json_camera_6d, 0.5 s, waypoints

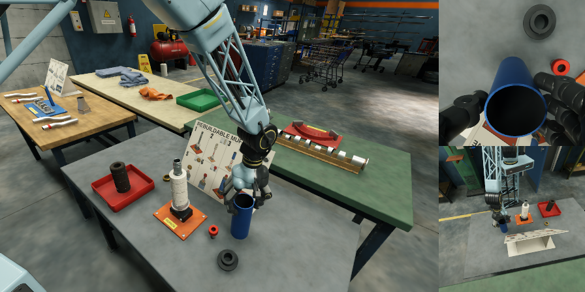R 87 197 694, -5 84 54, -100 -3 -5, 65, tips 0 -41 175, 30 35 177, 0 47 178, -30 36 177. Base. Camera 702, 4 -84 -54
{"arm": {"position": [0.087, 0.197, 0.694], "rotation": [0.025, 0.541, -0.841, -0.998, -0.029, -0.049], "gripper": 0.065, "thumb": [0.000, -0.041, 0.175], "index": [0.030, 0.035, 0.177], "middle": [0.000, 0.047, 0.178], "ring": [-0.030, 0.036, 0.177]}, "base": [0.000, 0.000, 0.000]}

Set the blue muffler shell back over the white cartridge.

{"arm": {"position": [0.069, 0.104, 0.642], "rotation": [0.025, 0.542, -0.840, -0.998, -0.029, -0.048], "gripper": 0.050, "thumb": [0.000, -0.027, 0.172], "index": [0.030, 0.030, 0.176], "middle": [0.000, 0.033, 0.176], "ring": [-0.030, 0.031, 0.176]}, "base": [0.000, 0.000, 0.000]}
